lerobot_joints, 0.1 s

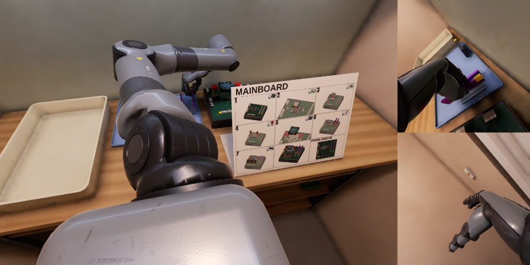R joints -3 30 35 138 -135 53 -94, 513 -295 405, 79 61 -4, 61 -79 8, 96, tips 17 -13 122, 29 106 123, 6 107 125, -18 107 121. L joints -44 81 25 85 73 -107 153, 166 740 84, 1 0 -100, 100 -7 1, 0, tips 16 -39 123, 24 -56 125, 6 -56 124, -13 -40 60. Torso joints 649. Head 79 49. Camera 65 77 581, 13 64 -76, 98 -19 0
{"right_j1.pos": -3.5, "right_j2.pos": 30.0, "right_j3.pos": 34.9, "right_j4.pos": 137.8, "right_j5.pos": -134.5, "right_j6.pos": 52.5, "right_j7.pos": -93.8, "right_grip.pos": 100, "right_thumb_x.pos": 16.8, "right_thumb_y.pos": -12.7, "right_thumb_z.pos": 121.9, "right_index_x.pos": 29.1, "right_index_y.pos": 105.9, "right_index_z.pos": 123.5, "right_middle_x.pos": 5.6, "right_middle_y.pos": 107.0, "right_middle_z.pos": 124.6, "right_ring_x.pos": -18.0, "right_ring_y.pos": 106.8, "right_ring_z.pos": 121.1, "left_j1.pos": -43.5, "left_j2.pos": 81.0, "left_j3.pos": 25.2, "left_j4.pos": 84.6, "left_j5.pos": 72.7, "left_j6.pos": -106.7, "left_j7.pos": 153.5, "left_grip.pos": 1, "left_thumb_x.pos": 16.4, "left_thumb_y.pos": -39.1, "left_thumb_z.pos": 122.6, "left_index_x.pos": 24.3, "left_index_y.pos": -56.0, "left_index_z.pos": 124.7, "left_middle_x.pos": 5.6, "left_middle_y.pos": -56.2, "left_middle_z.pos": 124.4, "left_ring_x.pos": -13.3, "left_ring_y.pos": -40.4, "left_ring_z.pos": 60.3, "t1.pos": 649.4, "pan.pos": 78.9, "tilt.pos": 49.0}

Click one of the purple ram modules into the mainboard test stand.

{"right_j1.pos": -3.5, "right_j2.pos": 30.0, "right_j3.pos": 34.9, "right_j4.pos": 137.7, "right_j5.pos": -134.5, "right_j6.pos": 52.5, "right_j7.pos": -93.8, "right_grip.pos": 100, "right_thumb_x.pos": 16.8, "right_thumb_y.pos": -12.7, "right_thumb_z.pos": 121.9, "right_index_x.pos": 29.1, "right_index_y.pos": 105.9, "right_index_z.pos": 123.5, "right_middle_x.pos": 5.6, "right_middle_y.pos": 107.0, "right_middle_z.pos": 124.6, "right_ring_x.pos": -18.0, "right_ring_y.pos": 106.8, "right_ring_z.pos": 121.1, "left_j1.pos": -49.8, "left_j2.pos": 81.1, "left_j3.pos": 35.0, "left_j4.pos": 90.5, "left_j5.pos": 69.2, "left_j6.pos": -108.8, "left_j7.pos": 145.8, "left_grip.pos": 0, "left_thumb_x.pos": 21.9, "left_thumb_y.pos": -71.3, "left_thumb_z.pos": 105.3, "left_index_x.pos": 22.3, "left_index_y.pos": -37.3, "left_index_z.pos": 115.8, "left_middle_x.pos": 5.6, "left_middle_y.pos": -38.3, "left_middle_z.pos": 114.5, "left_ring_x.pos": -13.3, "left_ring_y.pos": -41.4, "left_ring_z.pos": 57.3, "t1.pos": 649.3, "pan.pos": 78.7, "tilt.pos": 49.0}
